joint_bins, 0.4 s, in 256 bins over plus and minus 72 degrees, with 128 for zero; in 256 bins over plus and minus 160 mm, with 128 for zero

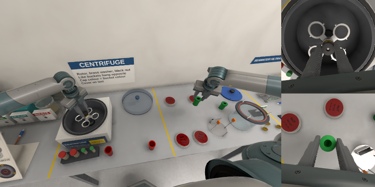R joints 46 84 -62 121 -123 76 83, 490 -547 183, 27 -23 -94, -65 -76 0, 41. L joints 77 35 -89 95 78 -84 -71, 626 179 151, 0 0 -100, 75 -66 0, 30. Torso joints 871. Base. Head -18 46. Camera 131 -27 747, 66 -21 -72, -31 -95 0

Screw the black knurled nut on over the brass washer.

128 128 128 128 128 128 128 61 131 128 123 128 131 131 41 1 129 128 128 128 128 128
